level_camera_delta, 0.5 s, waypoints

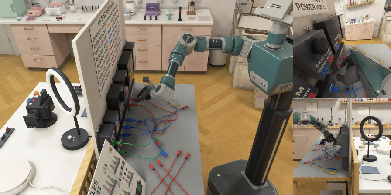R -72 802 1118, -72 68 13, 17 -1 99, 12, tips 15 28 124, 15 67 125, 6 43 74, -10 40 66, -21 39 60. Base. Camera 972, -2 58 81, 100 3 0

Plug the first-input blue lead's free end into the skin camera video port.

R549537530495532487488t501512497i501489498m500501497r499500499l500501499 B500500500
